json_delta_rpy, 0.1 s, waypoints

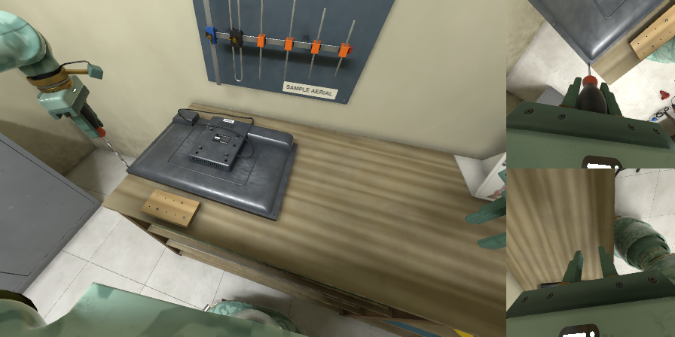R 354 -329 968, 0 1 -100, -100 0 0, 30. L 486 522 922, -1 -3 -100, -88 -47 3, 35. Base. Head 11 53. Camera 182 14 1263, 59 12 -80, 20 -98 0

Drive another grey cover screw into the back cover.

{"right": {"position": {"x": 0.9, "y": 0.6, "z": 0.2}, "rotation": {"roll": 0.3, "pitch": 0.0, "yaw": 0.2}}, "left": {"position": {"x": -1.6, "y": -0.3, "z": -6.0}, "rotation": {"roll": -0.3, "pitch": -0.1, "yaw": -42.7}, "grip": 0.00}, "base": {"forward": 0.3, "left": 0.3, "turn_left": 0.0}, "head": {"pan": -0.3, "tilt": -0.5}}
